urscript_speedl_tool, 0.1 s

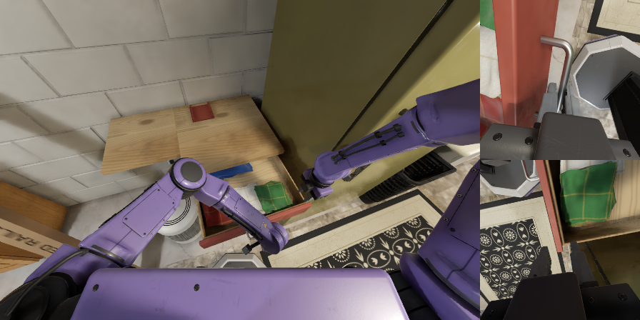R 264 576 254, -1 100 2, -31 -3 95, 32. L 104 766 142, -7 97 21, 30 22 -93, 13. Base. Head 0 54. Camera 1532, 2 81 58, 100 -2 0

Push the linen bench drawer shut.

speedl(in_tool([0.000, 0.000, 0.000, 0.00, 0.00, 0.00]), a=5) # right
rq_move(169) # right
speedl(in_tool([-0.001, -0.025, 0.004, 0.00, 0.00, 0.00]), a=5) # left
rq_move(221) # left
set_base([0.000, 0.000, 0.00])
set_head([0.00, 0.00])
